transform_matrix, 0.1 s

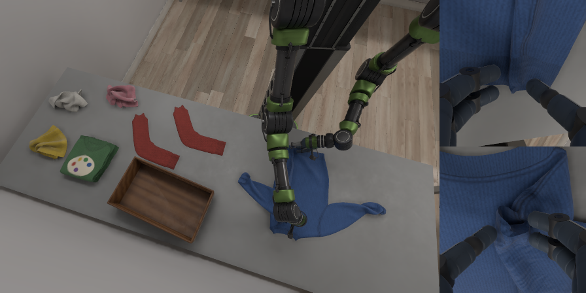R 630 -92 819, 0 0 -100, -24 -97 0, 30, tips 0 -24 145, 12 23 147, -12 23 146. L 278 -17 815, -8 -33 -94, -5 -94 34, 25, tips 0 22 146, 12 -20 147, -12 -21 147. Base. Camera 653 -410 1835, -34 -1 -94, -4 100 1
right matrix: 0.970 -0.242 0.001 0.630 -0.242 -0.970 -0.001 -0.092 0.001 0.001 -1.000 0.819; gripper: 0.030; thumb: 0.000 -0.024 0.145; index: 0.012 0.023 0.147; middle: -0.012 0.023 0.146
left matrix: 0.995 -0.053 -0.082 0.278 -0.078 -0.940 -0.332 -0.017 -0.060 0.337 -0.940 0.815; gripper: 0.025; thumb: 0.000 0.022 0.146; index: 0.012 -0.020 0.147; middle: -0.012 -0.021 0.147
base: 0.000 0.000 0.000

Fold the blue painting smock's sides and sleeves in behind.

right matrix: 0.970 -0.242 0.001 0.630 -0.242 -0.970 0.000 -0.091 0.001 0.000 -1.000 0.827; index: 0.012 0.024 0.146; middle: -0.012 0.024 0.147
left matrix: 0.995 -0.053 -0.082 0.277 -0.078 -0.940 -0.332 -0.015 -0.060 0.337 -0.940 0.821; gripper: 0.026; index: 0.012 -0.021 0.147
